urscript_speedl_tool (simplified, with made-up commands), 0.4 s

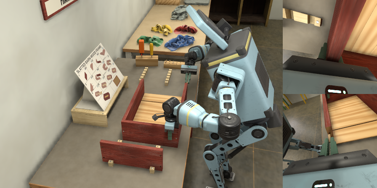R 282 994 1658, -21 50 -84, -97 0 24, 6. L 123 1045 1163, 0 100 0, 23 0 97, 19. Base. Camera 1117, -2 55 84, 100 3 0

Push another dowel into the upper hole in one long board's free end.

right: speedl(in_tool([-0.011, 0.007, 0.027, -0.01, 0.00, -0.02]), a=5)
right: rq_move(254)
left: speedl(in_tool([0.000, 0.000, 0.000, 0.00, 0.00, 0.00]), a=5)
left: rq_move(254)
set_base([0.000, 0.000, 0.000])
